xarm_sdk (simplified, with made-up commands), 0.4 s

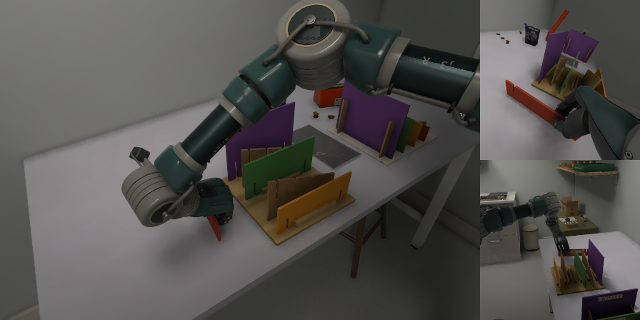R 573 -170 58, 22 -22 -95, -48 -87 9, 1, tips 15 37 124, 21 55 125, 4 52 126, -13 49 122, -28 50 110. Base. Camera 293 201 544, 37 -70 -61, -89 -45 -4
arm.set_servo_cartesian([572.5, -169.9, 58.0, 174.4, -17.5, -27.4])
arm.set_gripper_position(11)
arm.move_thumb(15.3, 37.2, 124.0)
arm.move_index(20.9, 54.7, 125.4)
arm.move_middle(4.4, 52.2, 125.7)
arm.move_ring(-12.7, 48.9, 121.6)
arm.move_little(-28.0, 50.4, 109.6)
base.move(0.0, 0.0, 0.0)

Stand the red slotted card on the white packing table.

arm.set_servo_cartesian([574.9, -169.4, 44.0, 173.3, -18.7, -25.9])
arm.set_gripper_position(0)
arm.move_thumb(15.3, 44.5, 121.8)
arm.move_index(20.4, 51.3, 123.6)
arm.move_middle(4.4, 50.9, 125.2)
arm.move_ring(-12.4, 48.5, 121.7)
arm.move_little(-27.9, 50.4, 109.6)
